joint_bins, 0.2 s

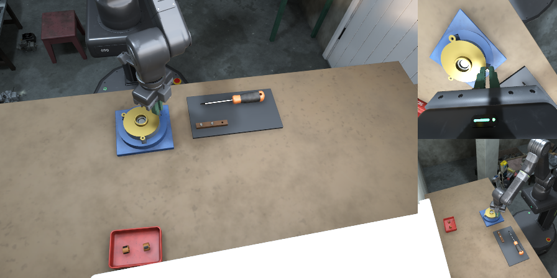R joints -20 38 94 0 48 150, 514 94 69, 0 0 -100, -76 64 0, 8. Torso joints 420. Base. Camera 986 120 750, -46 13 -88, 18 98 6

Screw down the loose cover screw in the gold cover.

128 128 129 127 126 174 53 128 128 128 128
